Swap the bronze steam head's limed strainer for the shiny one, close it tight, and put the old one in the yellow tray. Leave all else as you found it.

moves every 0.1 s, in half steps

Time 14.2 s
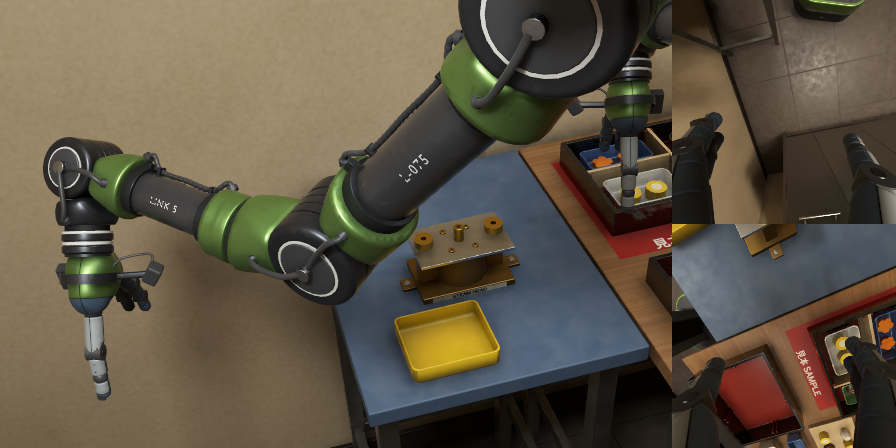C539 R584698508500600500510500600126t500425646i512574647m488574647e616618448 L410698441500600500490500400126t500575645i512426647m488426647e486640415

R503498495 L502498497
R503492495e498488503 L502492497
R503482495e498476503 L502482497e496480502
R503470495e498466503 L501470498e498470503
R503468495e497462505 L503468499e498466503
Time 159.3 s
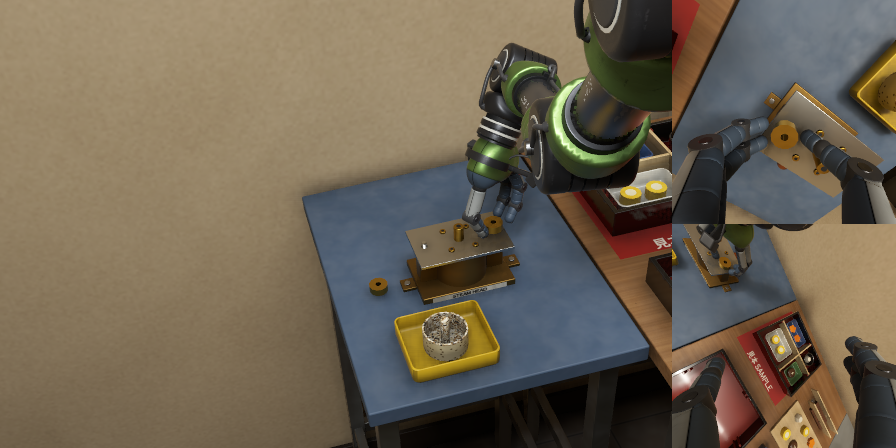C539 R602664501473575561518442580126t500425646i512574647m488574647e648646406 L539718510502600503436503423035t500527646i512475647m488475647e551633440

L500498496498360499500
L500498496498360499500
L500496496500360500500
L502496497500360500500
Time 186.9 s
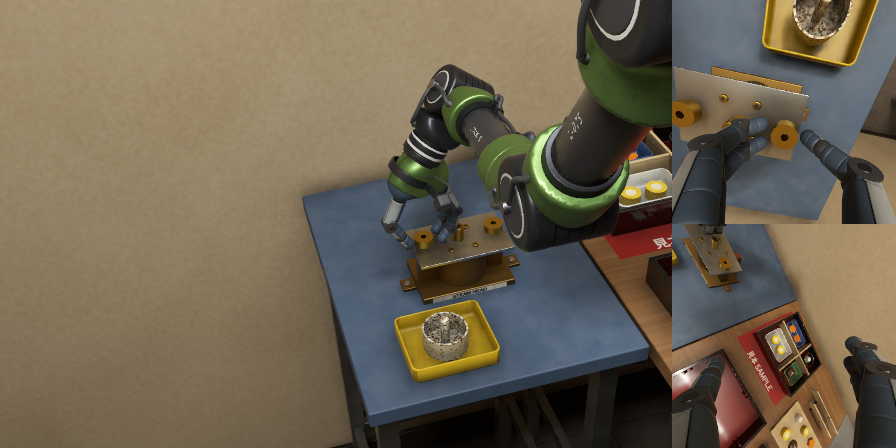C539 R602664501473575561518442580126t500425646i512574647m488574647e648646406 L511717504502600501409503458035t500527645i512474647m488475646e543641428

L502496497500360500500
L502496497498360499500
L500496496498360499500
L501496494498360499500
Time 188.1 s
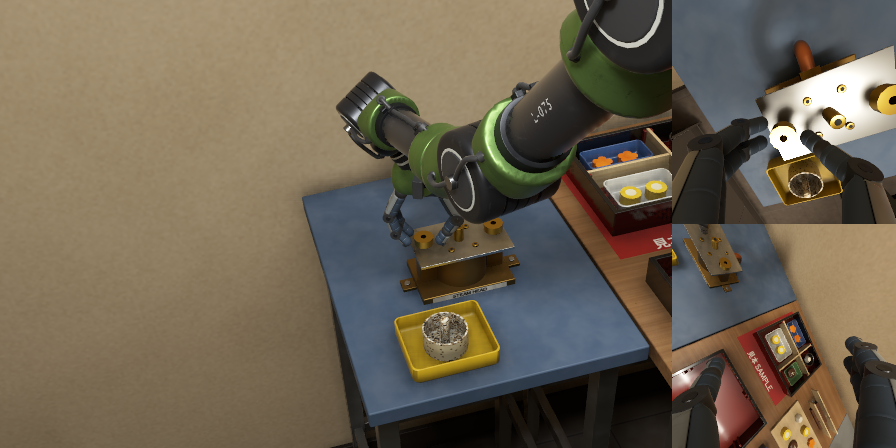C539 R602664501473575561518442580126t500425646i512574647m488574647e648646406 L511717504497600500599503485035t500527645i512474647m488475646e530636431

L502498497501362498500
L502498497501362498500
L504498498500360500500t500495500i500505500m500505500
L504498498502360501500
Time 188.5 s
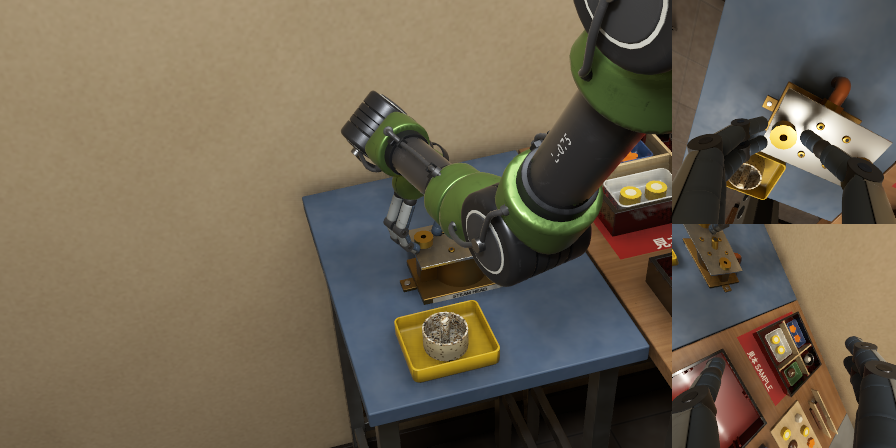C539 R602664501473575561518442580126t500425646i512574647m488574647e648646406 L511717504498600497576503565033t500526645i512475647m488475646e535645417

L504498498502362501500i500505500
L501498498502368501500t500495500i500505500m500505500
L501498498502376501500t500501500i500505500m500505500
L500498500503410502500t500501500i500505500
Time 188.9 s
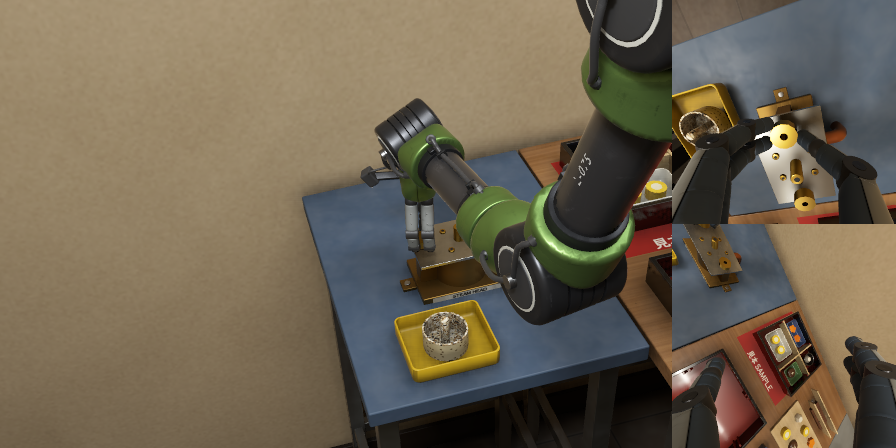C539 R602664501473575561518442580126t500425646i512574647m488574647e648646406 L511717504500600496505504600023t500522646i512481647m488482646e541650408

L502498501503454502500i500501500m500505500
L503498499502516501500t500497499i500502499m500501499
L505498499500570500500t500491498i500506498m500506498
L504498498498608499500t500486495i500511496m500510496
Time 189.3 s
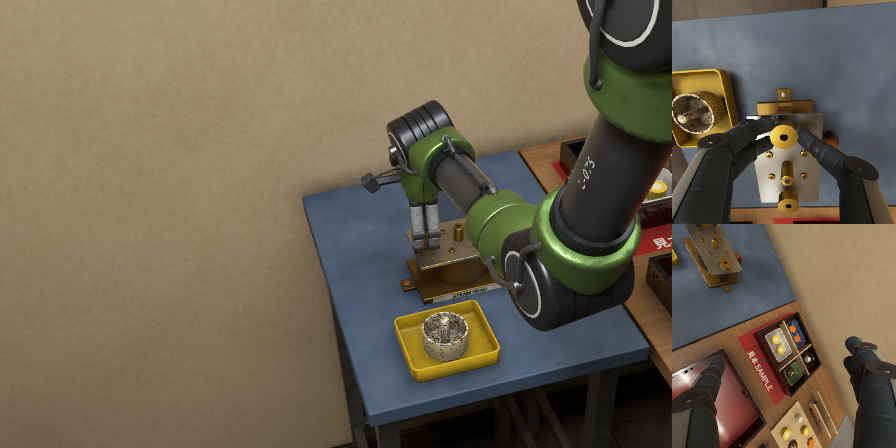C539 R602664501473575561518442580126t500425646i512574647m488574647e648646406 L511717504500600497501503600022t500522645i512482647m488483646e542650408

L503498499500628500500t500489497i500510497m500507498
L503498499501636498500
L503498499501638498500t500489496i500511496m500508497
L504498498501638498500t500488496i500513496m500509497
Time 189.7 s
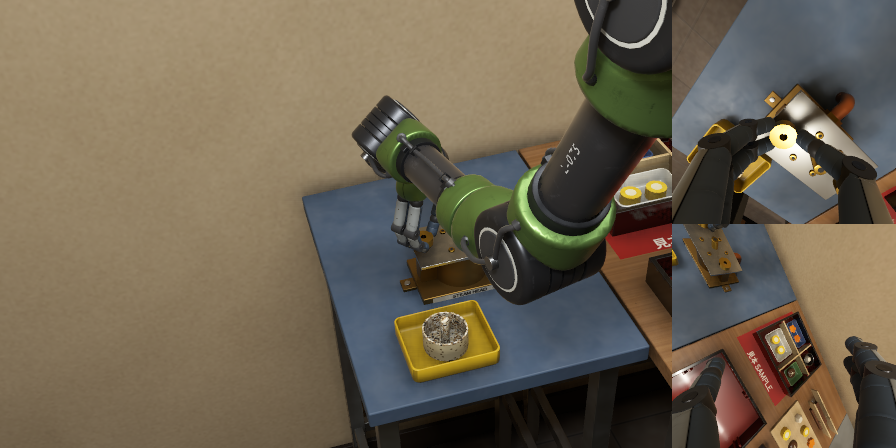C539 R602664501473575561518442580126t500425646i512574647m488574647e648646406 L511717504498600498572503569020t500520645i512482647m488484646e536646415

L504498498501638498500t500487495i500514495m500510496
L504498498501640498500
L504496498498640499500
L502496497498640499500
